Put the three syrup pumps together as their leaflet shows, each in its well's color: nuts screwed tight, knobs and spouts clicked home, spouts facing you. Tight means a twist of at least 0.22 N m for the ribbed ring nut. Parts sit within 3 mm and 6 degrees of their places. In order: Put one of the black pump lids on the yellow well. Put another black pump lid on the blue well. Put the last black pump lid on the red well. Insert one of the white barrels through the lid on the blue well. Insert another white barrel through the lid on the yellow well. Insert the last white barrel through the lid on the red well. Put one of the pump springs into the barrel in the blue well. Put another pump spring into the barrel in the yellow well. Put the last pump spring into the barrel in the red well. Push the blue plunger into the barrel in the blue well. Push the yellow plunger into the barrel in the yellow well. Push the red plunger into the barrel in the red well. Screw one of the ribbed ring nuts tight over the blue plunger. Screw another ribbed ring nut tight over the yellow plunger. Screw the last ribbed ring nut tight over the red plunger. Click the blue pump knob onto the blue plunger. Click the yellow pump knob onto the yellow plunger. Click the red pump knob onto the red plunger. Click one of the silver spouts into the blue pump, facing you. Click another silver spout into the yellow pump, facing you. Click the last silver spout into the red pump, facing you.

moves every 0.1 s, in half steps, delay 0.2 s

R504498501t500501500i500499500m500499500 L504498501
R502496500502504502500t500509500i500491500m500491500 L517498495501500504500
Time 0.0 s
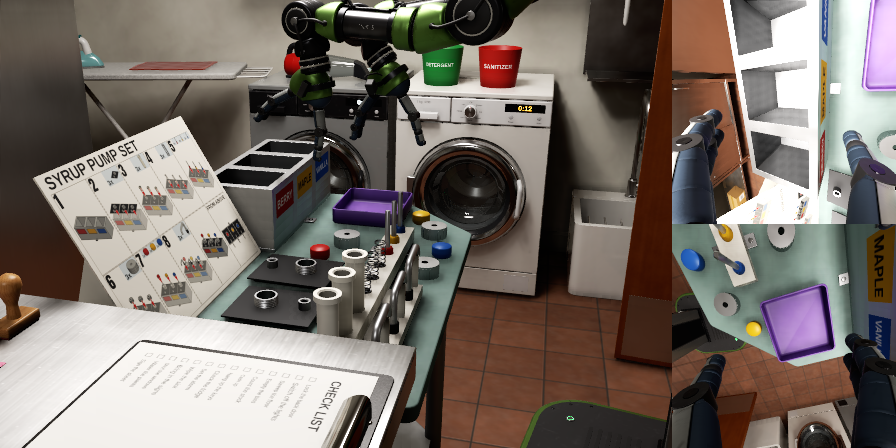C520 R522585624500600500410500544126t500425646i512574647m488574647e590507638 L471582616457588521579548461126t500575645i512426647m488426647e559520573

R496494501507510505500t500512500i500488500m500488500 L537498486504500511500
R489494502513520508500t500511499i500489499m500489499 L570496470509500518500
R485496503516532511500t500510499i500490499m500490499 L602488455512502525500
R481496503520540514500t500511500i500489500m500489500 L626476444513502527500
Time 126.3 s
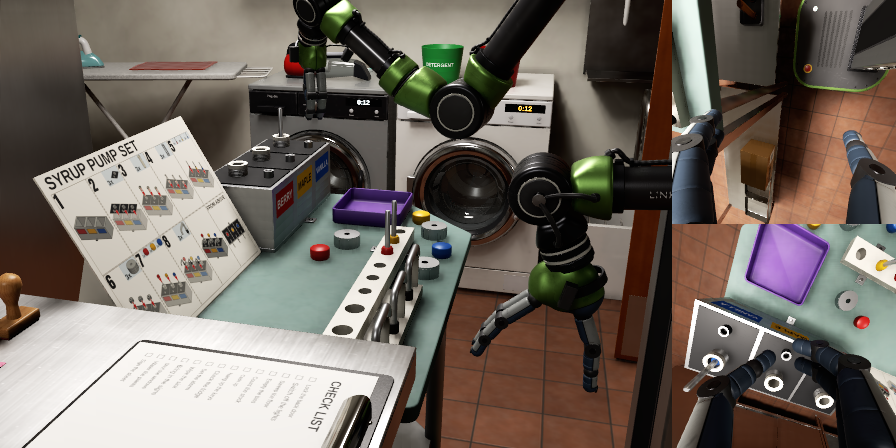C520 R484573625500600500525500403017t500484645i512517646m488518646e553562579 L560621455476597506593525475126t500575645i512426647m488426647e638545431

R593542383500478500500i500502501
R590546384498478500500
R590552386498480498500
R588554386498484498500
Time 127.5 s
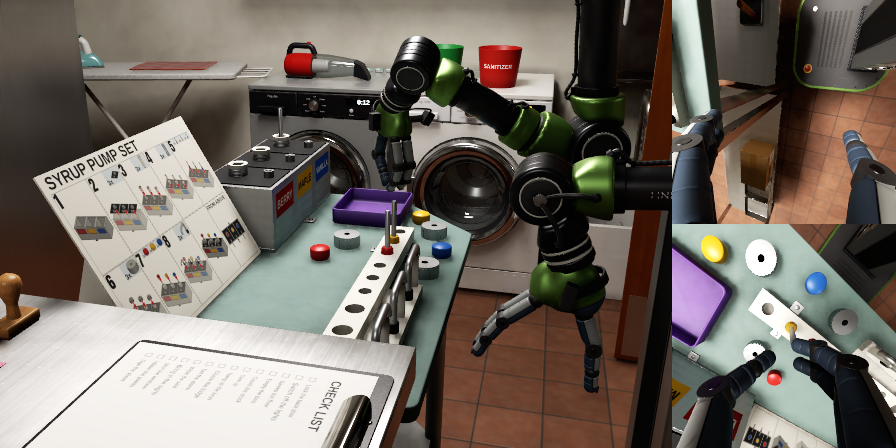C520 R521597576500600501547501412017t500482646i512517647m488517647e608575559 L560621455475597506593525475126t500575645i512426647m488426647e638545431

hold
hold
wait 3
R500500502
hold
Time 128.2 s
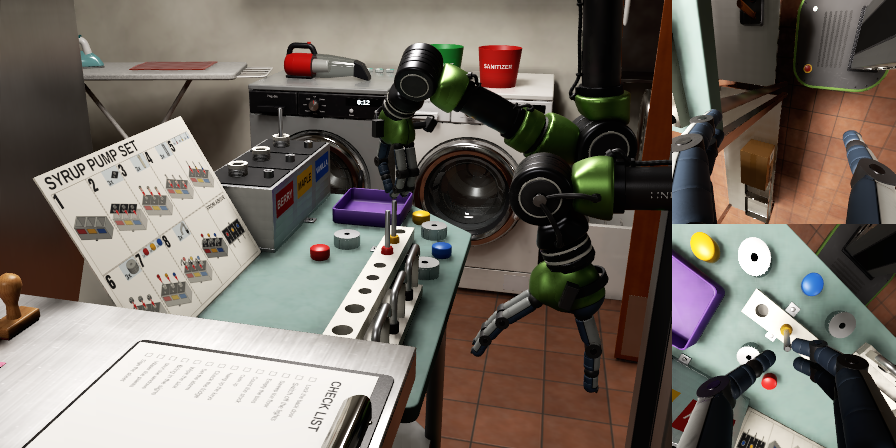C520 R522599575500600500548500412017t500482646i512517647m488517647e610575559 L560621455475597506593525475126t500575645i512426647m488426647e638545431

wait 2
R500524502
R500544502
R500558502
R500554502t500504500i500496500m500495500
R500540502t500505500i500495500
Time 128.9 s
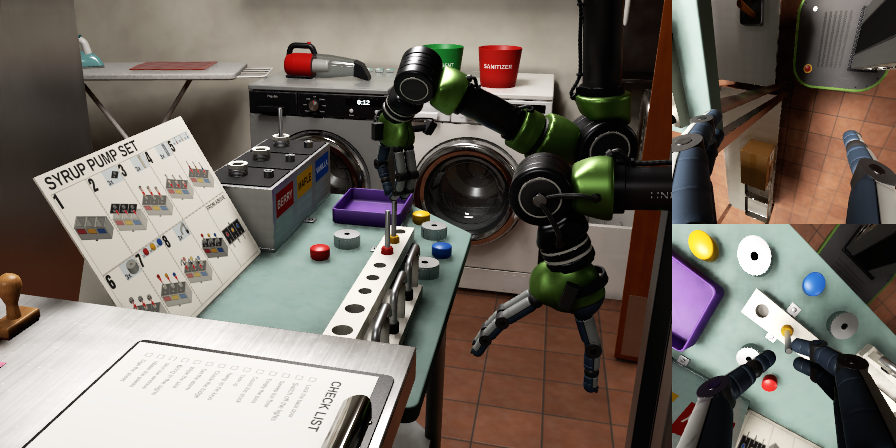C520 R522601575500600500548500412017t500482646i512517647m488517647e611574559 L560621455475597506593525475126t500575645i512426647m488426647e638545431

Rt500505500i500495500m500494500
R500510500t500505500i500495500m500494500
Rt500505500i500495500m500494500
Rt500505500i500495500m500494500
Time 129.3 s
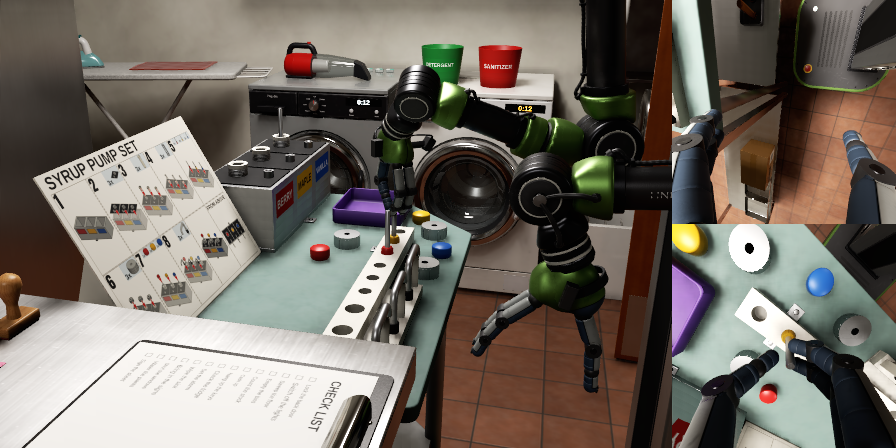C520 R522608576500600500548500412009t500487646i512513647m488513647e613574559 L560621455475597506593525475126t500575645i512426647m488426647e638545431

Rt500505500i500495500m500495500
Rt500502499i500498499m500498499
Rt500503498i500497498m500497498
Ri500498498
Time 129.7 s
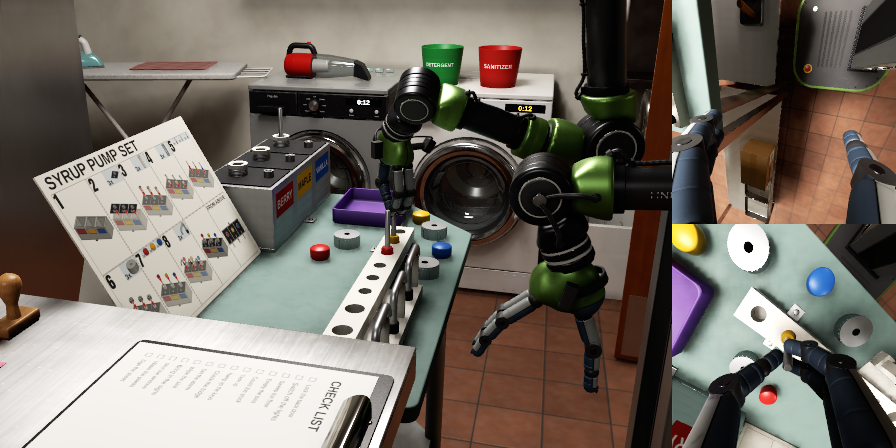C520 R522609576500600500548500412000t500492646i512508647m488507647e613574559 L560621455475597506593525475126t500575645i512426647m488426647e638545431

Rt500505498i500496498m500496498
R500496500i500496499
R500478500
R500458500
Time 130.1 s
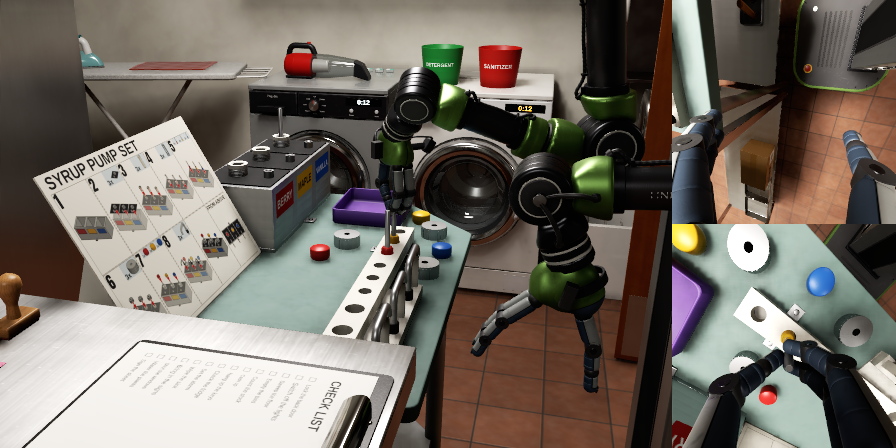C520 R522609576500600500548500412000t500493645i512507646m488505646e614574559 L560621455475597506593525475126t500575645i512426647m488426647e638545431

R500440502
R495432505
R476426520498502500500
R452422538498504500500
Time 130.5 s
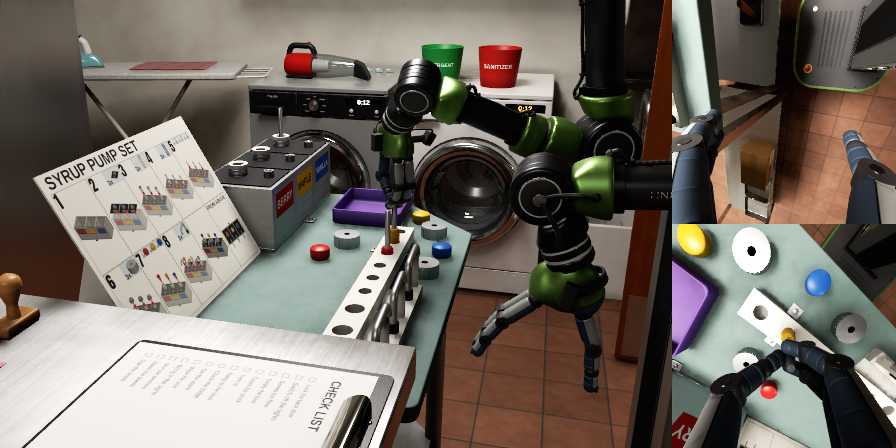C520 R522604576500600500548500412000t500494645i512505646m488505646e612574559 L560621455475597506593525475126t500575645i512426647m488426647e638545431

R428422558500506500500
R412422571500506500500
R402424580500508500500
R397426583500510500500
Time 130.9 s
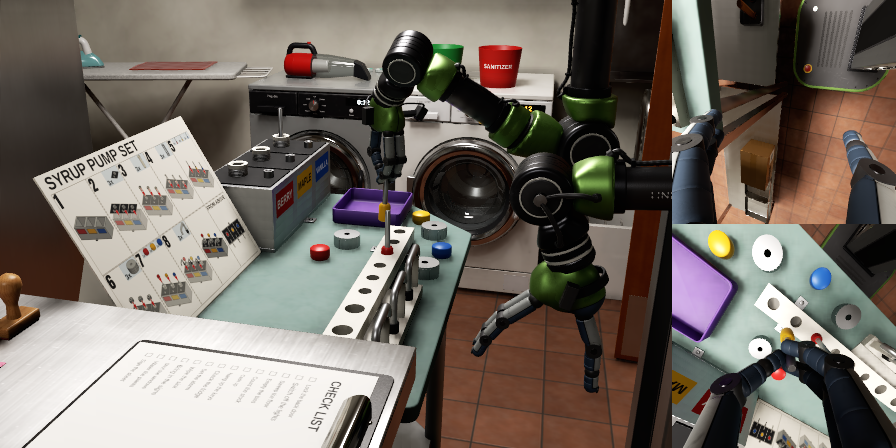C520 R516592580500600499547500412000t500494645i512505646m488504646e601575559 L560621455475597506593525475126t500575645i512426647m488426647e638545431

R397428585502512500500
R397432585502516500500
R395436587502518500500
R392442588502520500500
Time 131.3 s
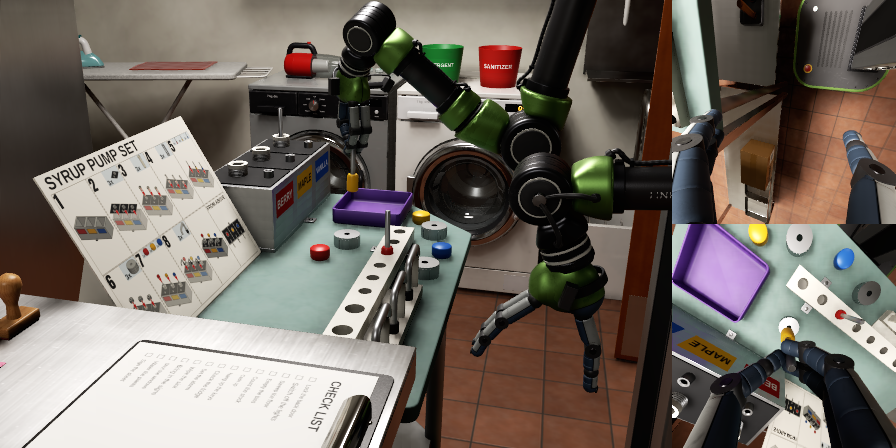C520 R500581592500600499542499409000t500494645i512505646m488504646e578573563 L560621455475597506593525475126t500575645i512426647m488426647e638545431

R390448590502518500500
R390454590500516500500
R390460592500512502500
R390466592502510502500
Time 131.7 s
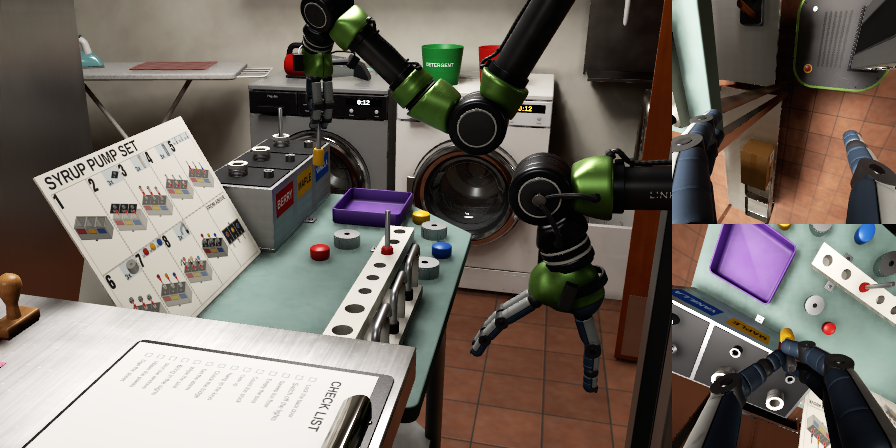C520 R483572606501600500533500406000t500494645i512505646m488504646e557565571 L560621455475597506593525475126t500575645i512426647m488426647e638545431

R390474592502510502500
R395484587502508502500
R416498570502506502500
R440510550502504502500
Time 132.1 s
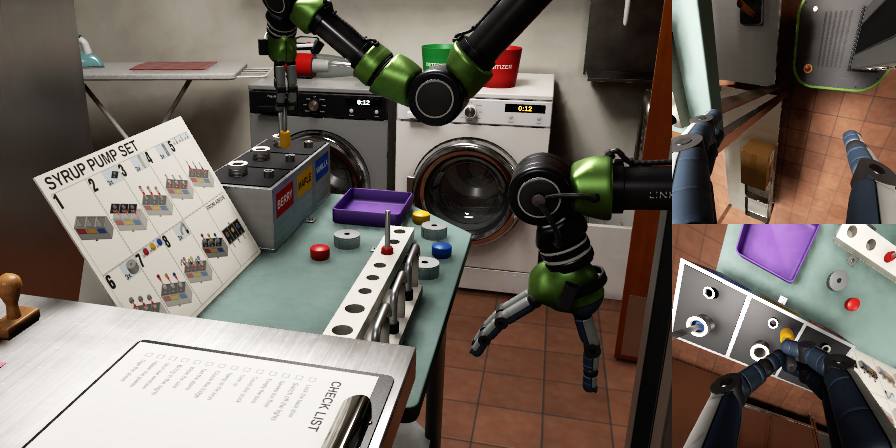C520 R466567620501600500527500404000t500494645i512505646m488504646e541554579 L560621455475597506593525475126t500575645i512426647m488426647e638545431

R467514526
hold
hold
hold
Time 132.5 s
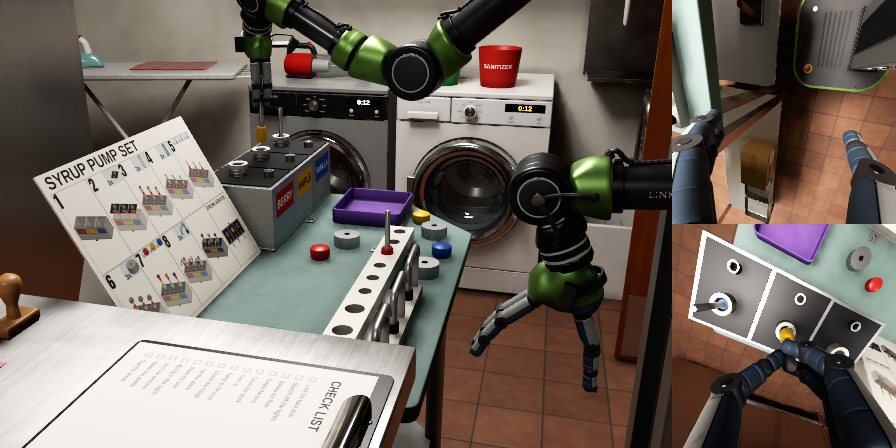C520 R454567630501600500524500403000t500494645i512505646m488504646e533545584 L560621455476597506593525475126t500575645i512426647m488426647e638545431

hold
R502498500
hold
hold
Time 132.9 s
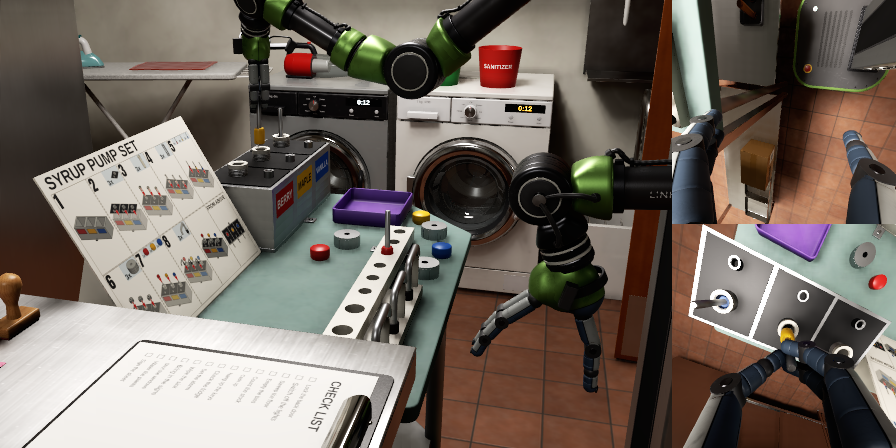C520 R453568630500600500524500403000t500494645i512505646m488504646e532544584 L560621455475597506593525475126t500575645i512426647m488426647e638545431

R504496499
hold
hold
hold
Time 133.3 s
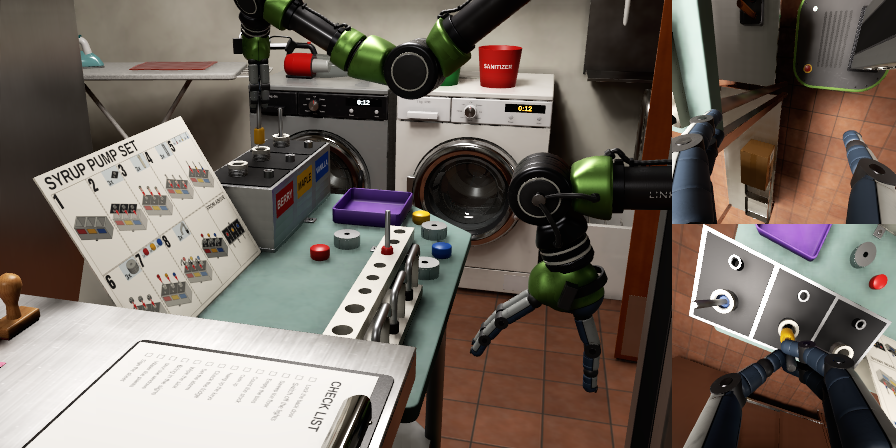C520 R453568630500600500524500403000t500494645i512505646m488504646e532545584 L560621455476597506593525475126t500575645i512426647m488426647e638545431

hold
R504506499
R505516497498500500500
R504528499
R502536498
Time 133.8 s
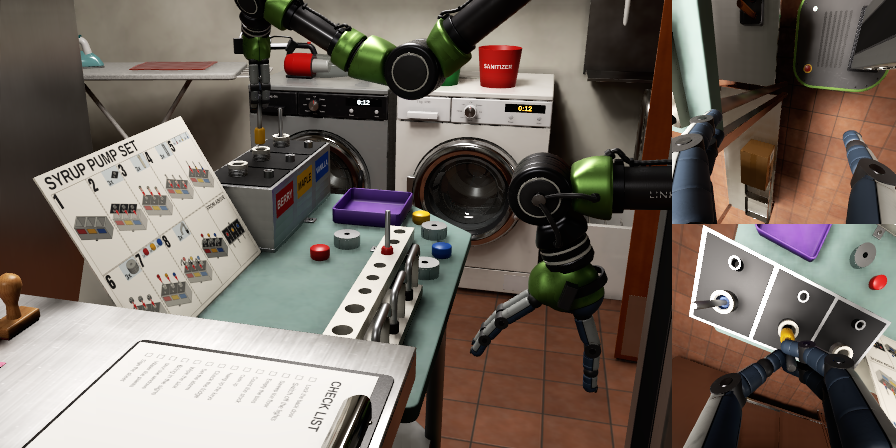C520 R454568630500600500524500403000t500494645i512505646m488504646e533545584 L560621455476597506593525475126t500575645i512426647m488426647e638545431

R502548500
R502556500
R502564498502500500500m500498500
R502566498
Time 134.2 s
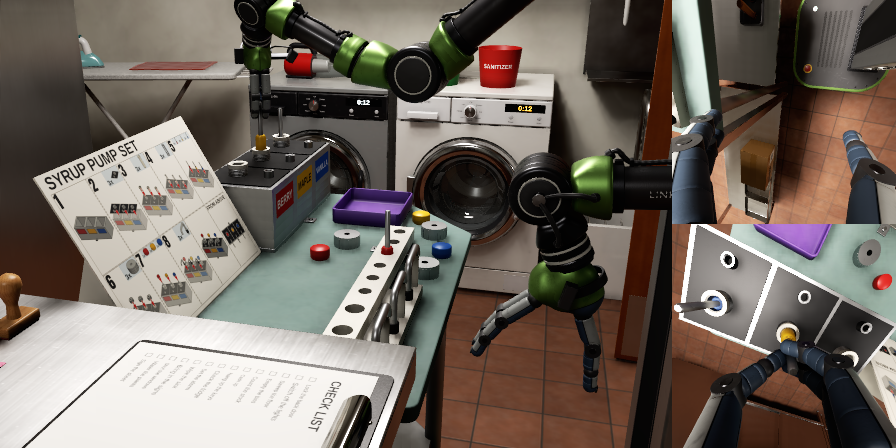C520 R454574630500600499524499403000t500495644i512505646m488504645e534546584 L560621455475597506593525475126t500575645i512426647m488426647e638545431

R502562498
R502558498t500502500m500499500
R502554498
R502552498t500503499
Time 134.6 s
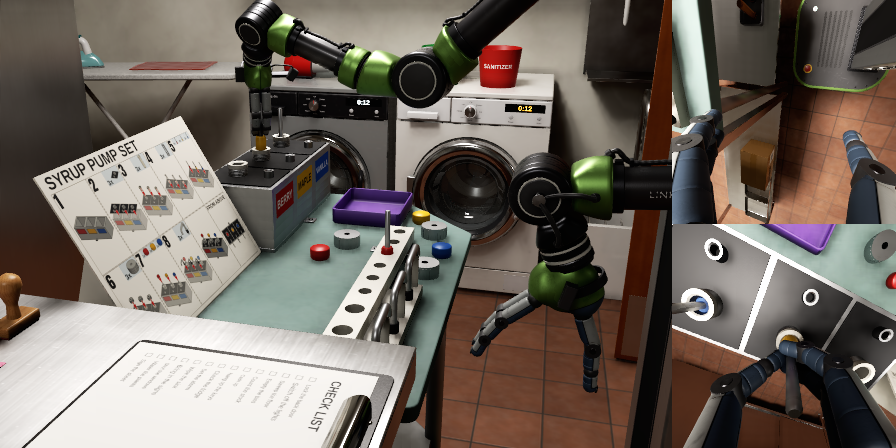C520 R454583630500600501524501403000t500494645i512502644m488501645e536548583 L560621455475597506593525475126t500575645i512426647m488426647e638545431

R503532496
R503512496
R503500496t500499499i500507502m500507502
R503494496t500489500i500515503m500516503
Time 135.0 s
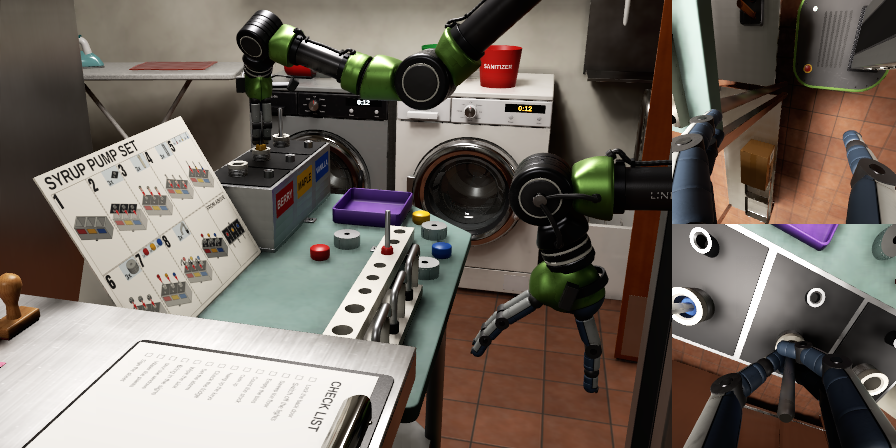C520 R454588630500600501524501403000t500494645i512501644m488500644e537549583 L560621455475597506593525475126t500575645i512426647m488426647e638545431

R503474496t500483501i500521503m500522503
R503450496t500485501i500521503m500523503
R503420494i500519502m500521502
R503398496i500512501m500514501
